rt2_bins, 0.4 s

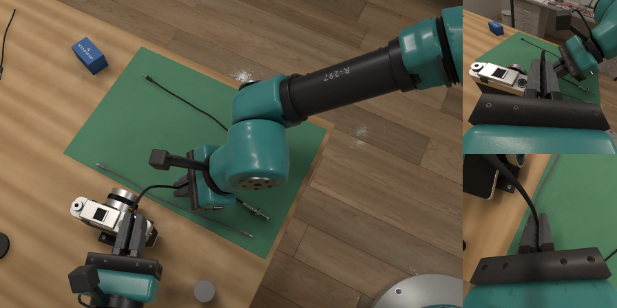R 849 -67 46, 57 19 -80, 43 -90 10, 3. L 882 30 134, 21 -97 -7, -98 -21 -1, 5. Camera 710 102 712, 12 -36 -93, -95 -32 0

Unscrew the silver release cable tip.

0 128 128 128 128 128 128 255 128 128 128 128 129 173 255
